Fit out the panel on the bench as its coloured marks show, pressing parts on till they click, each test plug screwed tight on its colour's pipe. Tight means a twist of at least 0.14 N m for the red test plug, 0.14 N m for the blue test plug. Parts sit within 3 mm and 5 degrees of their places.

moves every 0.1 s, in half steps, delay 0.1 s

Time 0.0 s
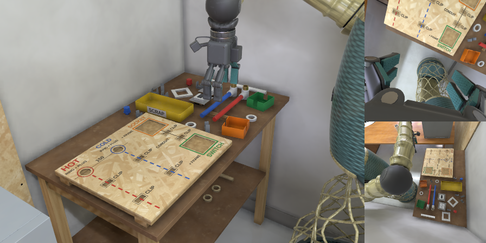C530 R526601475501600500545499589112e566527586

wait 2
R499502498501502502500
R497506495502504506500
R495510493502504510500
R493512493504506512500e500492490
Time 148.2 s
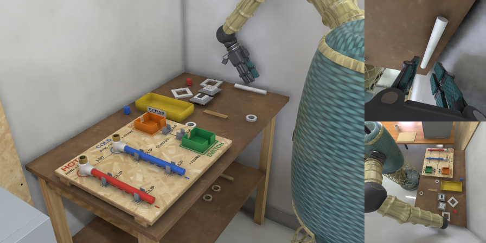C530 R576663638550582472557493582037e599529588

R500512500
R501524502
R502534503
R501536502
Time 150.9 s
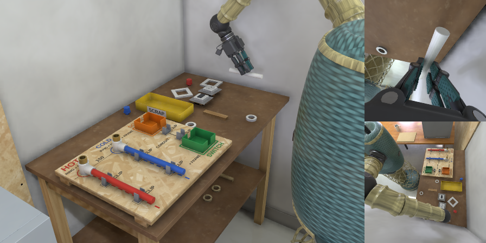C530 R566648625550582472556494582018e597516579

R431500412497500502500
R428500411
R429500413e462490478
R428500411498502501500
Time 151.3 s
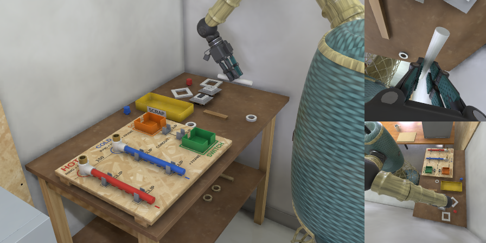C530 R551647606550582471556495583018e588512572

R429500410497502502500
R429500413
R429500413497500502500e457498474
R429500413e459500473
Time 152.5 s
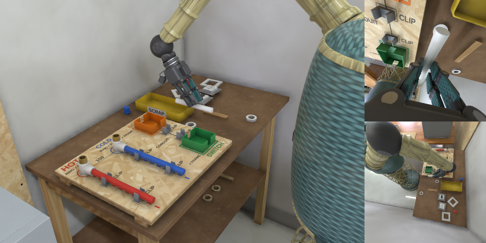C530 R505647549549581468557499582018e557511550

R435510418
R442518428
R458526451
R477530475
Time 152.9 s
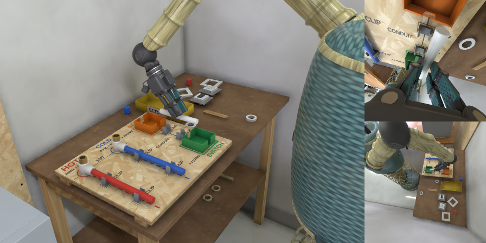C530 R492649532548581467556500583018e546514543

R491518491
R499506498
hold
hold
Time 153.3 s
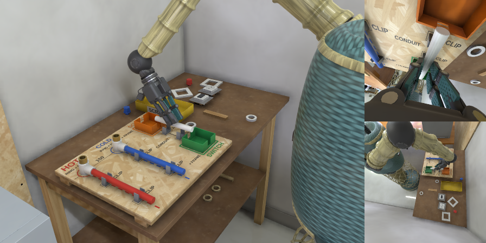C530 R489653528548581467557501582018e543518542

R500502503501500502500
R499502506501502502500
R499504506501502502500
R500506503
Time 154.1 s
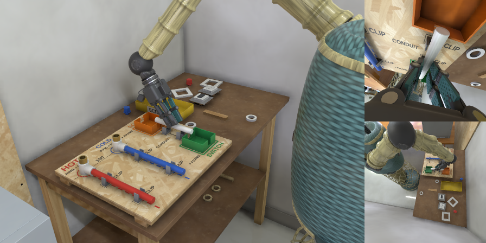C530 R488656529547582467557501582018e542519542

R502520499
R502520499
R500518500
R500516500
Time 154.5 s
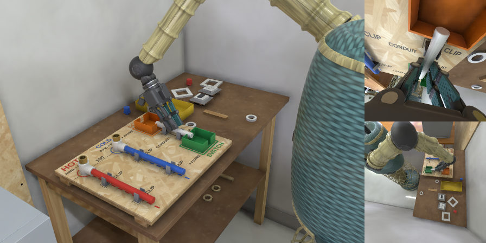C530 R489660529547582467557501582018e540521543

hold
R500504500
hold
hold
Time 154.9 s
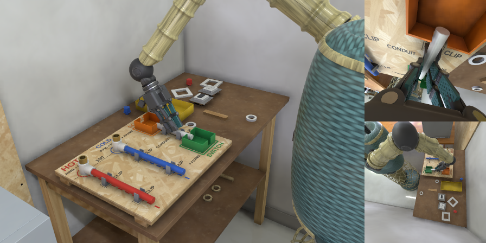C530 R488662529547582467557501582018e539522543

R500504500500500500513
hold
hold
hold
R502486499
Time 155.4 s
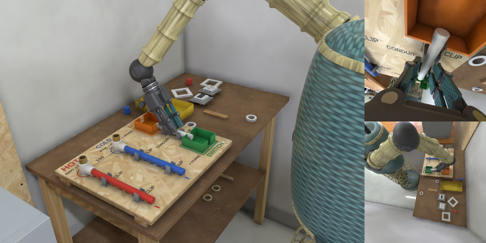C530 R488662529547582467557501582031e539523543

R501466502e517480503
R506444515502500503500
R515428538505500507500
R527436562507502507537
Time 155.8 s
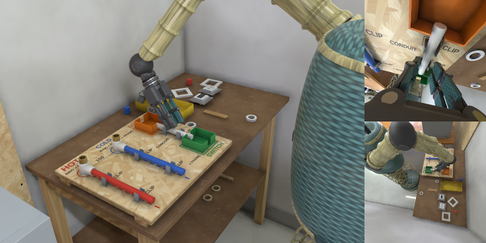C530 R489654532545583468557501582031e546515543

R536458585510502510500
R539482600511502512500
R539494604511504512500e555482537
R540498602511502512500e553488536
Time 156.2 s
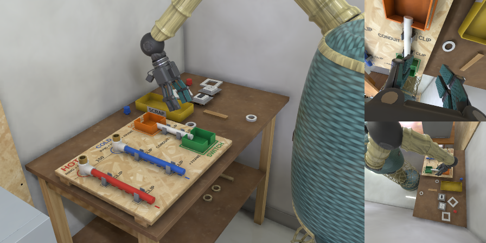C530 R496646548539588472559500581069e556508547

R541500603512502514500e553488534
R541500606514502512500e552488529
R539500604514502512500
R538500603512502514500
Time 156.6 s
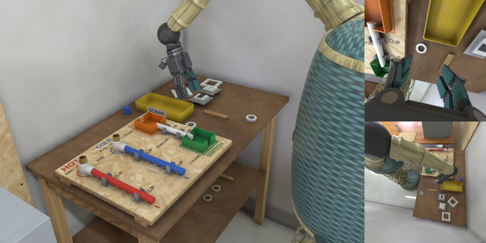C530 R504646571529593479560499580068e568506555

R540500602512504514500
R541500603512504514500
R541500603512502514500e556502534
R539498604512502514500e557504536
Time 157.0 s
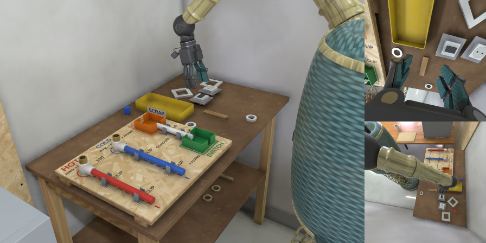C530 R514646596517598487563499578068e582506564

R539498604513502515500e555506532
R541504603512504514500e552512532
R540512602512504514500e547520535
R533530589511502512500e535528536
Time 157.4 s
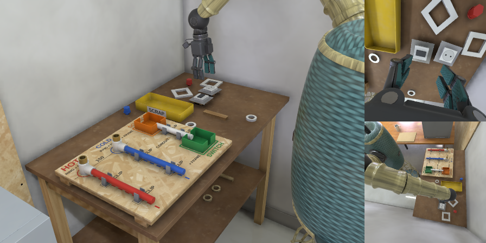C530 R522646616508599494564500577068e591508570

R528556571510502510500
R517566545
R505554521504500502500
R501534504
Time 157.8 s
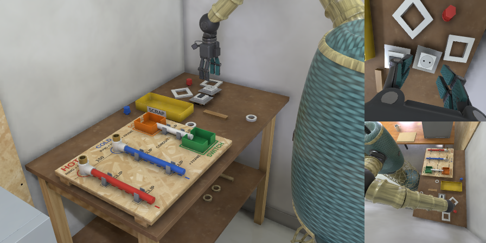C530 R528657632501600499566500575068e596516578

R499512498
R500502497
hold
hold
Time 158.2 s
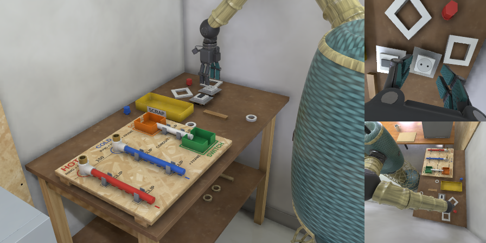C530 R528661633500600500566500575068e594518579

R499510498
R499522496
R499534496
R500538497
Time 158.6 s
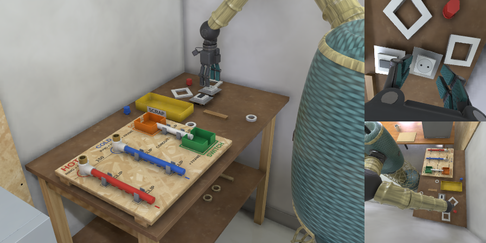C530 R528665632500600500566500575068e592520580

R500534497
R499524498
R499512498
hold
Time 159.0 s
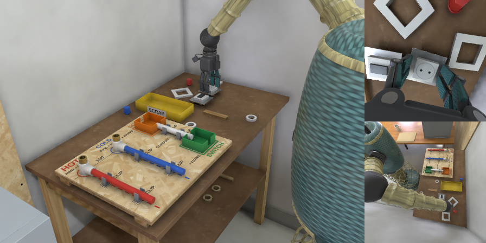C530 R528671632501600500566500575068e590524582

hold
R500496500501500502474
R500498500
hold
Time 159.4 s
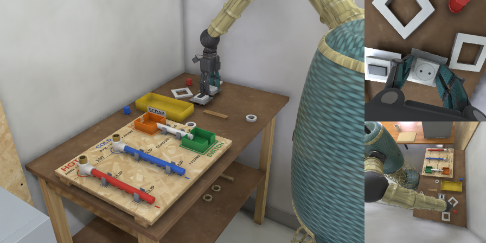C530 R528671632500600500566500575057e590524582

hold
hold
hold
R500478497500500500490
R500452497
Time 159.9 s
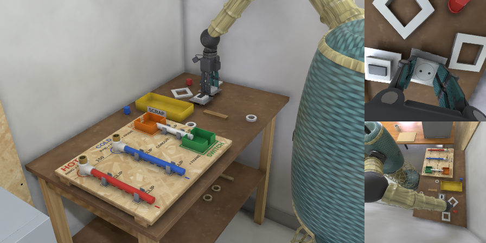C530 R528671632500600500566500575049e591522581

R497422492e529458482
R491404484
R476408466
R458424444500498500500
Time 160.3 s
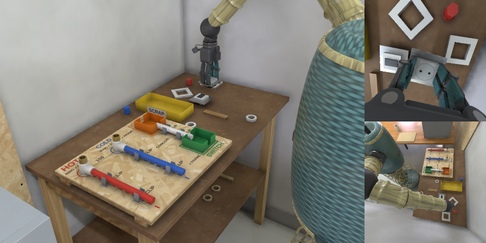C530 R527657631499600501566500576049e596515577

R443454426
R437478415502496499500
R434494410e448480458
R434498410500496500500
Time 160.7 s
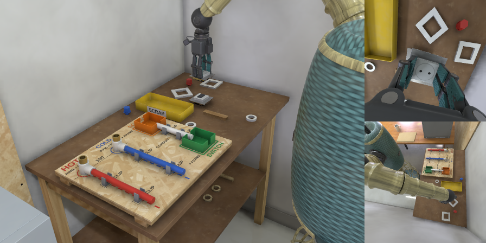C530 R516646616500600501564499577049e590505567

R434500410
R434498410501496502500
R434498410
R434498410501498502500
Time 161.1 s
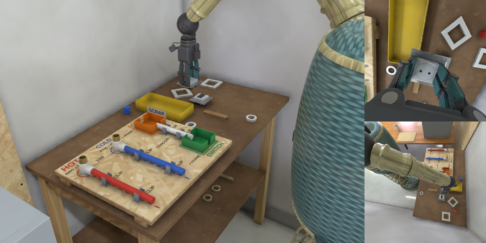C530 R502646597500600502562498578049e578502557

R435500411501496502500e449494455
R435500408e451496454
R435500408500496500500e448498451
R434498410e449500448
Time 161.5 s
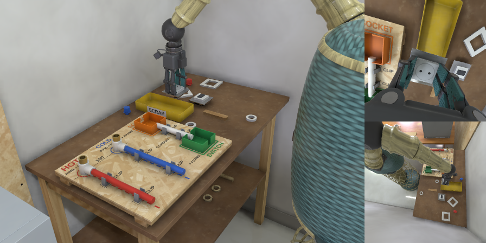C530 R488646577499600503560498580049e566500546

R434498410501496502500e450500447
R435502411e450502447
R438508416501498502500e450508450
R445516426501498502500
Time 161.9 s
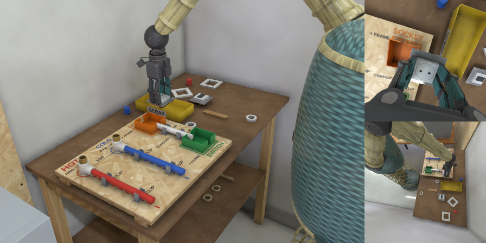C530 R474646557499600504559497581049e554500534

R464526449
R482528474500498500500
R494518492
R499506498
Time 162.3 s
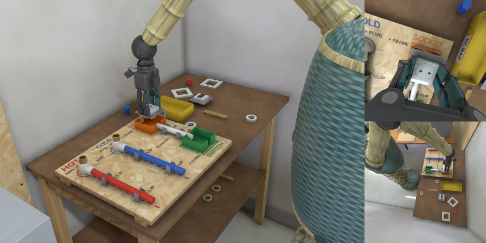C530 R465651546499600505558497582049e545503527

hold
hold
R500510500
R498522501
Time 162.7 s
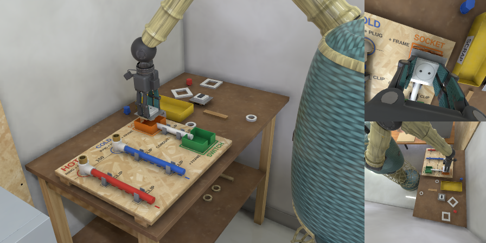C530 R465652545499600505557497582049e545504527

R497524500
R497518500
R501510494
R503504490498500501500
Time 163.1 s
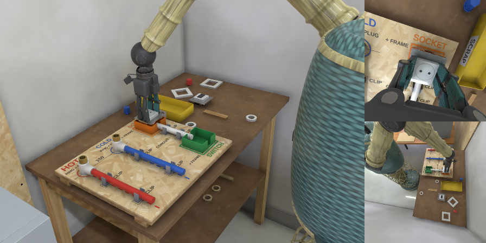C530 R465656546499600505557497582049e542507527

R501504492494500499500
R500510497489498498500
R500518500
R498522501
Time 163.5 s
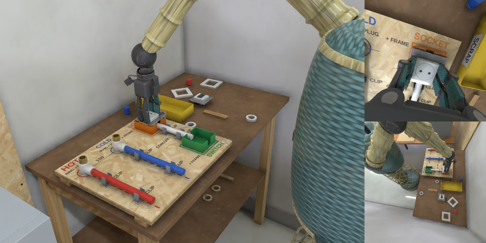C530 R465657545499600501557499582049e543508530

R499526498
R499534498
R499536498
hold
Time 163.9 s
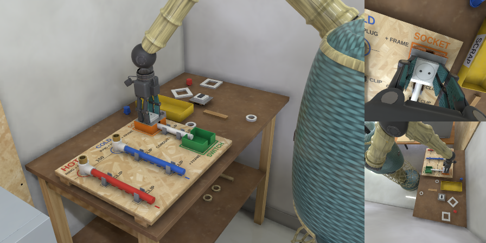C530 R465658545500600500557500582049e542510532

hold
R500522500
R500510500500500500500
R500500500
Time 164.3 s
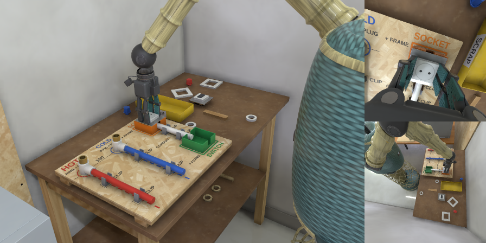C530 R465658545500600500557500582049e543509531

R499496498
R499494498
hold
hold
R499494498500500500513
